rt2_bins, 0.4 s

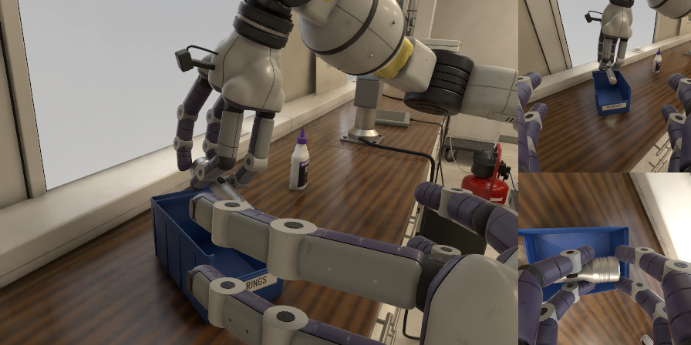R 891 -74 194, 35 -1 -94, 75 -60 29, 32, tips 30 -29 233, 29 29 233, -29 29 233, -29 -29 234. L 630 196 262, 71 -69 -13, -71 -70 -9, 202, tips 29 117 235, 29 -117 234, -29 -117 234, -29 117 234. Camera 597 515 432, 30 -89 -35, -94 -34 4

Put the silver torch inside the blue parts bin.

0 128 129 70 106 151 124 233 128 128 128 128 128 128 128 128 128 128 128 128 128 128 128 128 128 128 0 128 128 128 128 128 128 128 128 128 128 128 128
